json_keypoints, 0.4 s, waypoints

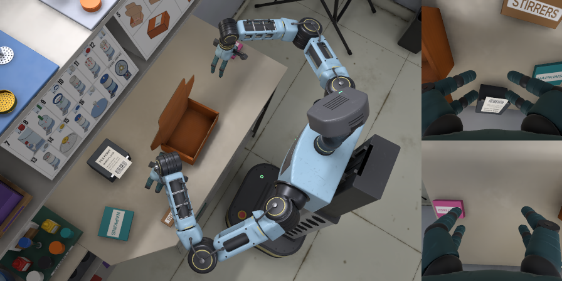R 517 -260 99, 1 -3 -100, 2 100 -3, 100, tips 18 -58 131, 19 58 131, -19 58 131, -19 -58 131. L 504 282 111, 25 4 -97, -14 99 0, 44, tips 19 30 114, 19 -30 114, -19 -30 114, -19 30 114. Base. Camera 225 529 1491, 12 -31 -94, -88 -48 5
{"right": {"points": [515.9, -257.0, 218.7, 515.8, -319.8, 100.3, 518.6, -200.3, 97.2], "thumb": [18.2, -58.2, 131.1], "index": [18.6, 57.6, 131.5], "middle": [-18.6, 58.1, 130.9], "ring": [-18.6, -58.2, 131.1]}, "left": {"points": [473.6, 277.3, 227.4, 499.6, 313.6, 111.5, 508.5, 250.1, 111.3], "thumb": [18.6, 30.1, 114.1], "index": [18.6, -30.2, 114.2], "middle": [-18.6, -29.8, 113.8], "ring": [-18.6, 30.0, 114.0]}, "base": [0.0, 0.0, 0.000]}

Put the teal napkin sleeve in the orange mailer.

{"right": {"points": [529.8, -384.2, 194.2, 528.5, -447.0, 75.7, 533.0, -327.2, 72.8], "index": [18.6, 57.9, 131.4], "middle": [-18.6, 58.8, 131.0], "ring": [-18.6, -58.3, 130.7]}, "left": {"points": [542.7, 441.9, 208.0, 536.2, 473.0, 87.9, 556.1, 411.9, 88.2], "thumb": [18.6, 29.9, 113.8], "index": [18.6, -30.5, 114.3], "middle": [-18.6, -30.6, 113.9], "ring": [-18.6, 30.5, 114.1]}}
